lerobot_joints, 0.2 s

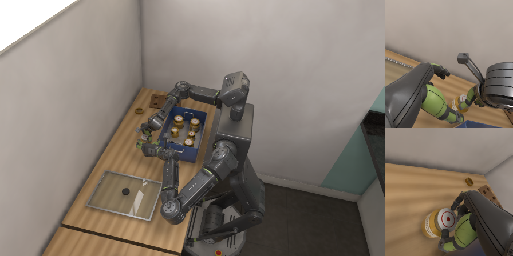R joints 84 17 -97 94 53 -103 123, 511 -77 87, 0 0 -100, 69 -72 0, 30, tips 17 16 108, 16 77 108, 6 45 64, -10 42 57, -22 41 52. L joints 53 54 -73 135 7 -53 139, 452 49 191, 30 -85 -44, -94 -34 1, 90, tips 15 6 124, 23 -99 125, 6 -99 125, -10 -40 66, -21 -39 60. Torso joints 466. Base. Camera 86 1122 1348, 9 -73 -68, -97 -20 9
{"right_j1.pos": 83.7, "right_j2.pos": 16.7, "right_j3.pos": -97.1, "right_j4.pos": 94.0, "right_j5.pos": 52.8, "right_j6.pos": -102.8, "right_j7.pos": 123.2, "right_grip.pos": 31, "right_thumb_x.pos": 16.6, "right_thumb_y.pos": 16.4, "right_thumb_z.pos": 107.9, "right_index_x.pos": 15.8, "right_index_y.pos": 77.4, "right_index_z.pos": 108.4, "right_middle_x.pos": 6.2, "right_middle_y.pos": 44.6, "right_middle_z.pos": 64.2, "right_ring_x.pos": -10.4, "right_ring_y.pos": 42.1, "right_ring_z.pos": 57.5, "right_little_x.pos": -21.8, "right_little_y.pos": 41.5, "right_little_z.pos": 52.0, "left_j1.pos": 52.8, "left_j2.pos": 53.6, "left_j3.pos": -72.5, "left_j4.pos": 135.0, "left_j5.pos": 6.8, "left_j6.pos": -52.7, "left_j7.pos": 139.4, "left_grip.pos": 94, "left_thumb_x.pos": 14.7, "left_thumb_y.pos": 5.8, "left_thumb_z.pos": 124.1, "left_index_x.pos": 23.2, "left_index_y.pos": -99.1, "left_index_z.pos": 125.2, "left_middle_x.pos": 5.9, "left_middle_y.pos": -99.4, "left_middle_z.pos": 125.3, "left_ring_x.pos": -9.7, "left_ring_y.pos": -40.0, "left_ring_z.pos": 65.9, "left_little_x.pos": -21.4, "left_little_y.pos": -38.8, "left_little_z.pos": 59.7, "t1.pos": 465.9, "forward.pos": 0.0, "left.pos": 0.0, "turn_left.pos": 0.0}

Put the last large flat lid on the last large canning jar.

{"right_j1.pos": 83.7, "right_j2.pos": 16.8, "right_j3.pos": -97.1, "right_j4.pos": 94.0, "right_j5.pos": 52.8, "right_j6.pos": -102.8, "right_j7.pos": 123.2, "right_grip.pos": 34, "right_thumb_x.pos": 15.4, "right_thumb_y.pos": 14.5, "right_thumb_z.pos": 109.9, "right_index_x.pos": 14.8, "right_index_y.pos": 79.4, "right_index_z.pos": 111.3, "right_middle_x.pos": 6.3, "right_middle_y.pos": 44.6, "right_middle_z.pos": 64.2, "right_ring_x.pos": -10.6, "right_ring_y.pos": 42.4, "right_ring_z.pos": 57.4, "right_little_x.pos": -21.5, "right_little_y.pos": 41.5, "right_little_z.pos": 51.9, "left_j1.pos": 54.3, "left_j2.pos": 47.3, "left_j3.pos": -73.6, "left_j4.pos": 127.0, "left_j5.pos": 8.7, "left_j6.pos": -48.2, "left_j7.pos": 135.9, "left_grip.pos": 94, "left_thumb_x.pos": 14.9, "left_thumb_y.pos": 6.6, "left_thumb_z.pos": 124.2, "left_index_x.pos": 23.3, "left_index_y.pos": -99.1, "left_index_z.pos": 125.2, "left_middle_x.pos": 5.8, "left_middle_y.pos": -99.2, "left_middle_z.pos": 125.3, "left_ring_x.pos": -9.7, "left_ring_y.pos": -39.9, "left_ring_z.pos": 65.4, "left_little_x.pos": -21.2, "left_little_y.pos": -38.8, "left_little_z.pos": 59.8, "t1.pos": 465.9, "forward.pos": 0.0, "left.pos": 0.0, "turn_left.pos": 0.0}
